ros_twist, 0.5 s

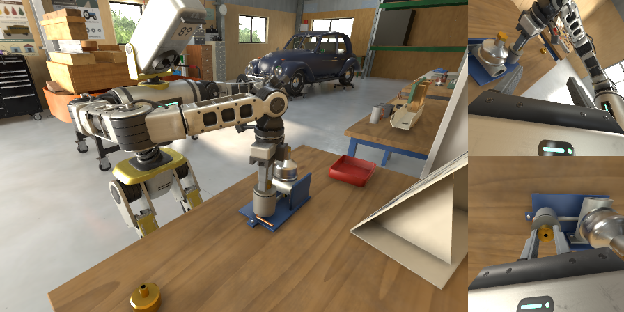R 513 5 986, 0 0 -100, -24 97 0, 29. L 359 159 1107, 32 -91 -27, -75 -42 52, 89. Base. Camera 807 -443 1317, -60 67 -43, 74 67 0

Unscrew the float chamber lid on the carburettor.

right_twist: {linear: {x: 0.001, y: -0.011, z: 0.029}, angular: {x: 0.00, y: 0.01, z: 0.17}}
right_gripper: {position: 0.000}
left_twist: {linear: {x: 0.025, y: -0.015, z: -0.036}, angular: {x: 0.00, y: 0.22, z: 0.06}}
left_gripper: {position: 0.089}
cmd_vel: {linear: {x: 0.000, y: 0.000}, angular: {z: 0.000}}
